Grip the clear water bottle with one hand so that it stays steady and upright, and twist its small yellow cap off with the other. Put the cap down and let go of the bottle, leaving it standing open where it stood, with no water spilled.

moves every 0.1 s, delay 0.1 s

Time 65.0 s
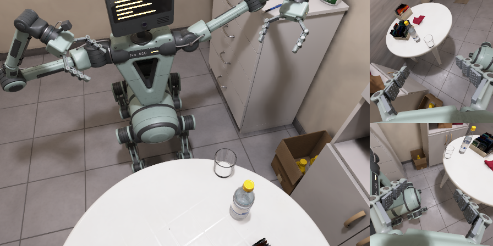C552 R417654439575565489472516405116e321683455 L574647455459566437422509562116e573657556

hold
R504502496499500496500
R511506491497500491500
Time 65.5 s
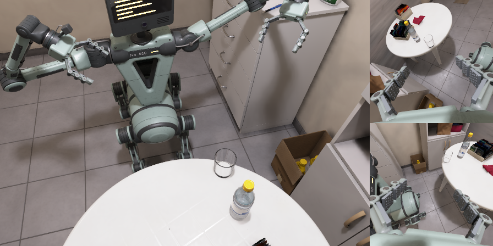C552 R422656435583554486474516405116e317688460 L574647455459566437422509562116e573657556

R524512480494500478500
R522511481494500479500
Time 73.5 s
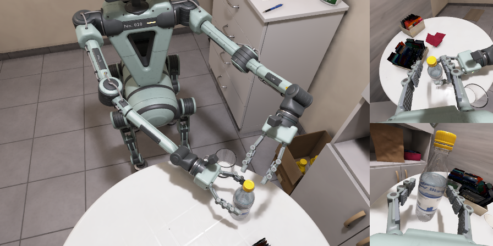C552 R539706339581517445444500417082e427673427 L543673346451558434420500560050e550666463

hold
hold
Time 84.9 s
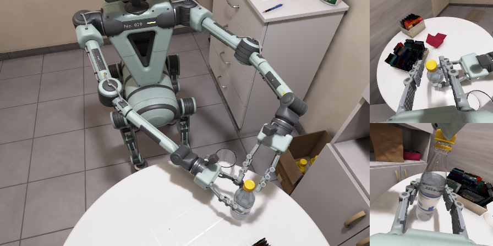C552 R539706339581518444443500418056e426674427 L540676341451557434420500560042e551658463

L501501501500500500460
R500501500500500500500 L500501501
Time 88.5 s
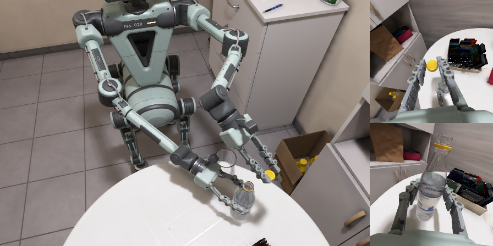C552 R539705339581517444443500418056e426674427 L552663340556557440427500432030e544645458

L527515500500518501500
L525519499500518500500
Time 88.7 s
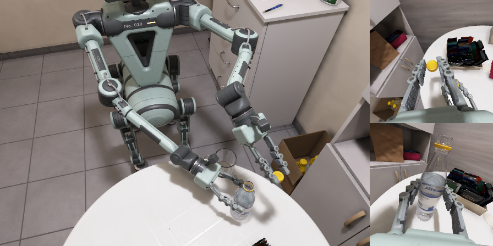C552 R539705339581517444443500418056e426674427 L557664340549557435420500440030e548646461

L523525499500518500500
L521531500500518500500
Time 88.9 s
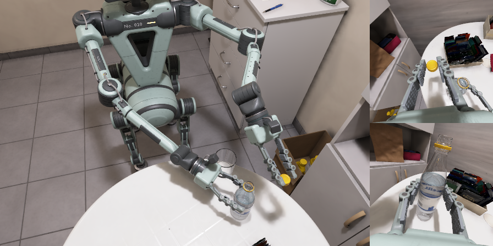C552 R539705339581517444443500418056e426674427 L564670340537557427411500454030e557652468

L519538500500517500500
L517544500500516500500
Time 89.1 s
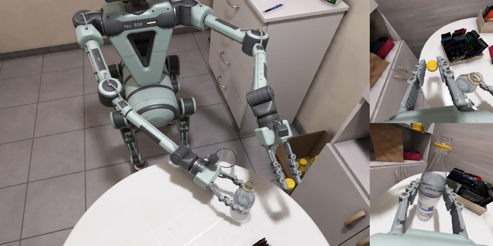C552 R539705339581517444443500418056e426674427 L568677340527557423406500467030e561656472

L512548500500513500500
L509550500500510500500
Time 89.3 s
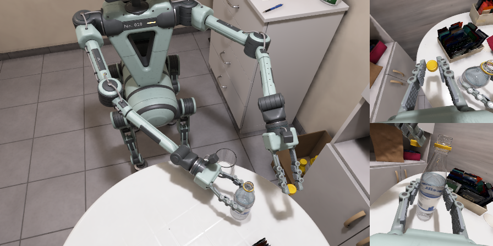C552 R539706339581517444443500418056e426674427 L572688340518558420402500478030e563662474

L506551500500506500500
L504551501500503500500
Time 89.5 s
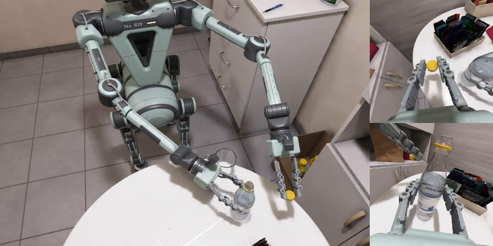C552 R539706339581517444443500418056e426674427 L573699340512558419401500485030e563667475

L501547500e495518499
L501542500e495513498
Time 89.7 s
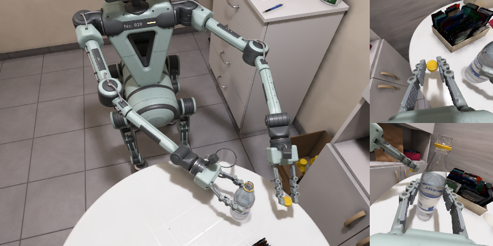C552 R539706339581517444443500418056e426674427 L574707340511557419401500486030e562670475

L500534500e495511498
L500528500e494512498
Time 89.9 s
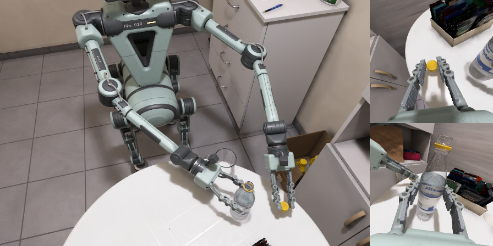C552 R539706339581517444443500418056e426674427 L574717340511557419401500487030e561673474

L500520500
L500515501
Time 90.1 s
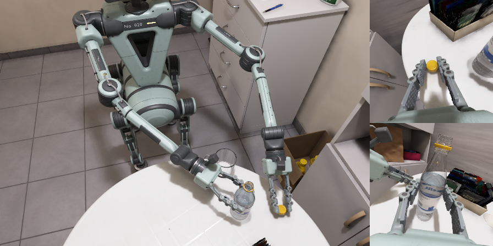C552 R539706339581517444443500418056e426674427 L574724340511557419401500486030e560676474

L500509500
L500505500
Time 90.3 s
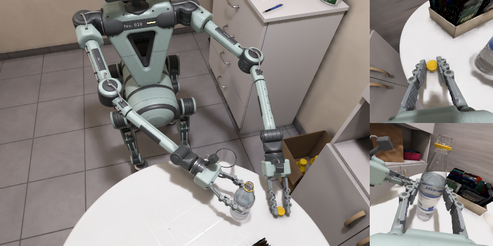C552 R539706339581517444443500418056e426674427 L574727340511557419401500486030e559677473

L499502500
hold
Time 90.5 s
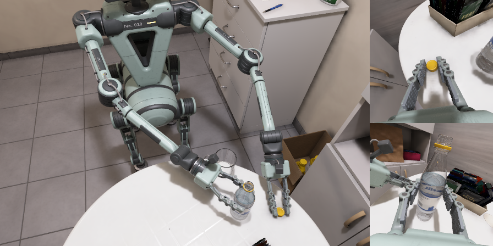C552 R539706339581517444443500418056e426674427 L574728340511557419401500486030e559677473

L500501500
hold
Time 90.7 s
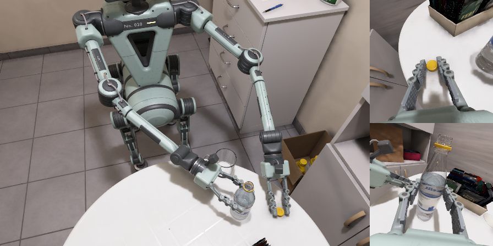C552 R539706339581517444443500418056e426674427 L574728340511557419401500486030e559677473

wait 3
L501502500
hold
hold
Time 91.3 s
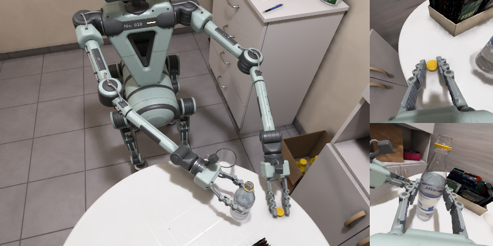C552 R539706339581517444443500418056e426674427 L574728340511557419401500487030e559678473

L500502500500500499522
hold
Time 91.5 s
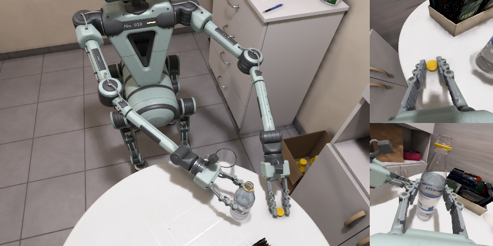C552 R539706339581517444443500418056e426674427 L574728340511557419401500486030e559678473

hold
hold
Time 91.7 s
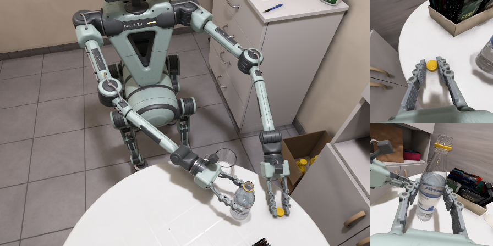C552 R539706339581517444443500418056e426674427 L574728340511557419401500486030e559678474

hold
hold
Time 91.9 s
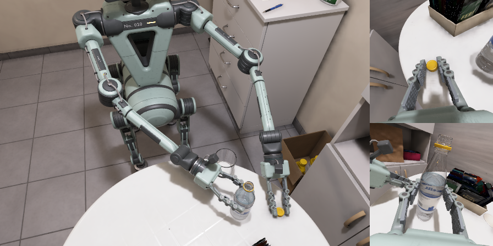C552 R539706339581517444443500418056e426674427 L574728340511557419401500486030e559678474

hold
hold
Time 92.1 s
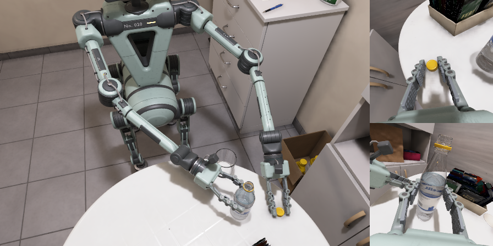C552 R539706339581517444443500418056e426674427 L574728340511557419401500486039e559678473

hold
hold
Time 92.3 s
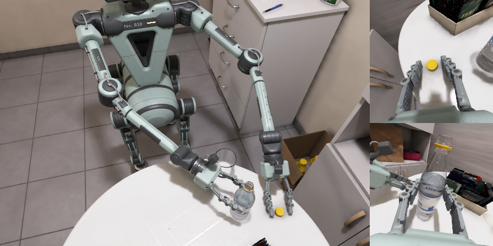C552 R539706339581517444443500418056e426674427 L574728340511557419401500487052e559678473

R500500500500500500516 L500498502
L499494507
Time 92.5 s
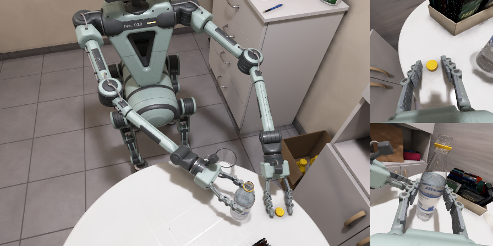C552 R539706339581517444443500418056e426674427 L574728340511557419401500487052e559678473

R500500500500500500536 L499489514
L497485519
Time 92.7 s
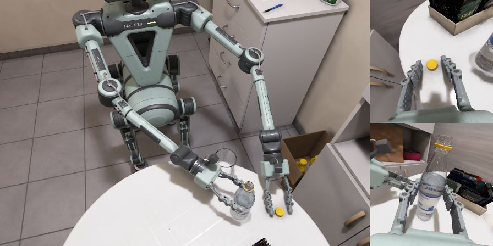C552 R539706339581517444443500418056e426674427 L574726343511557419401501486052e563676477

R499502503501500500540 L496482522
R495500506501500500534 L495478524
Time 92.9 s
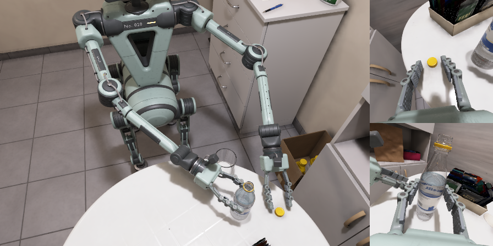C552 R539706339581517444443500418066e426674427 L573724346512557419401501486052e565676480

R488496509500499500538 L495479522
R482491511 L495483517
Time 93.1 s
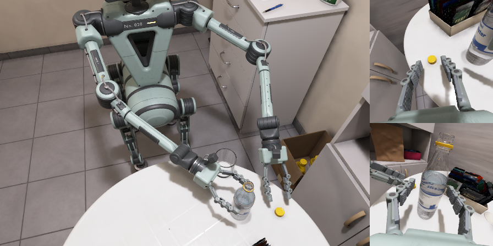C552 R537706341581518444443501418098e419682427 L572718353512557419401501486052e571673488

R479490511499500500500 L496486513
R475489515 L497487512
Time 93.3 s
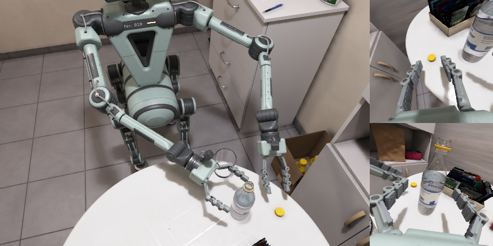C552 R533704344581518445444500417116e412690428 L571714356512557419401501486052e573672491

R469488521 L497487512
R467487522 L497489510
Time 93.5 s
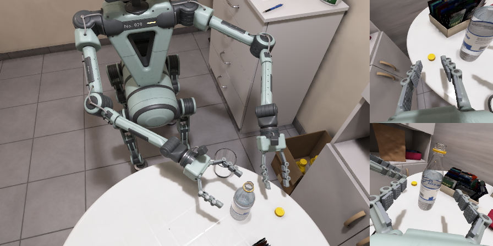C552 R529702347581518444443500418116e409694429 L570712358512557419401501486052e574671492

R472489520500500499500 L497491507
R479493516 L499495504
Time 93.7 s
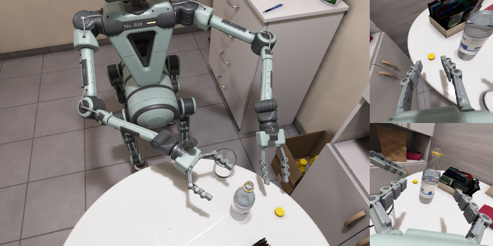C552 R521699351581518444443499418116e400700430 L569709360511557419401500486052e575670494

R486495512
R492497507
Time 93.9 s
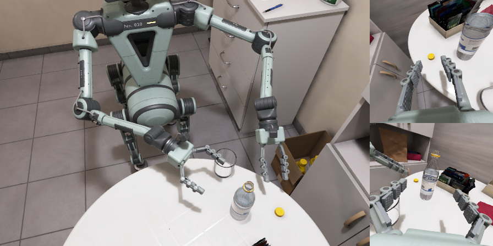C552 R514697355581518443443499418116e393704432 L569708362511557419401501486052e575670495

hold
R501500501
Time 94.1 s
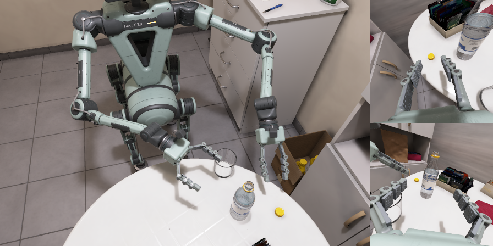C552 R513696357581518444443500418116e392704433 L569708361511557419401500486052e575670495

hold
hold
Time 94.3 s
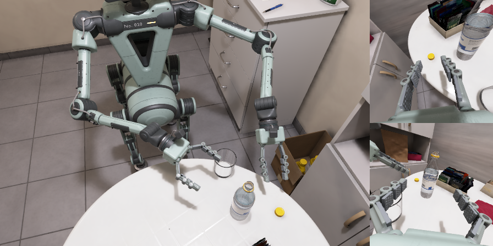C552 R513696357581518444443500418116e392704433 L569708361511557419401500486052e575670495

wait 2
L500499500
hold
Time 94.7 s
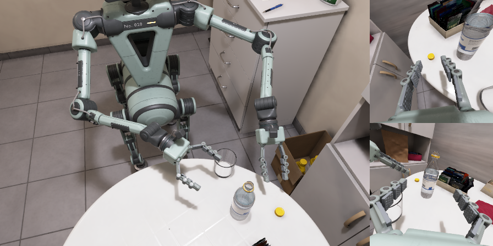C552 R513696357581518444443500418116e392704433 L569708361511557419401500487052e575670495

hold
hold
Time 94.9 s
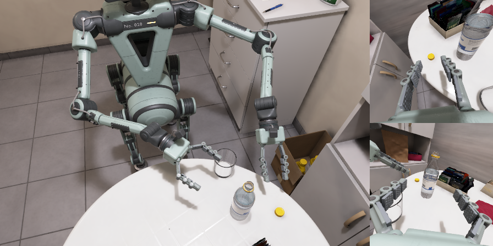C552 R513696357581518444443500418116e392704433 L569708361511557419401500487052e575670495

hold
hold
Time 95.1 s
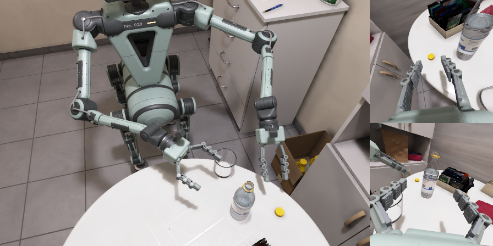C552 R513696357581518444443500418116e392704433 L569708361511557419401500487052e575670495

hold
hold
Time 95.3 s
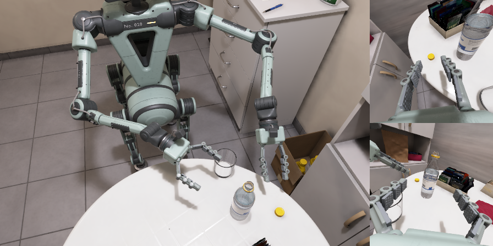C552 R513696357581518444443500418116e392704433 L569708361511557419401500487052e575670495

hold
hold
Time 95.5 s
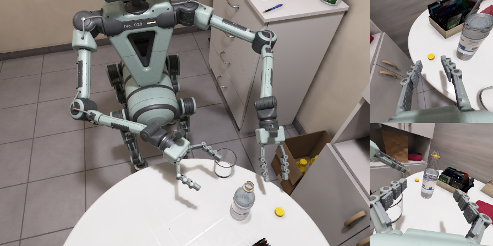C552 R513696357581518444443500418116e392704433 L569708361511557419401500487052e575670495

done
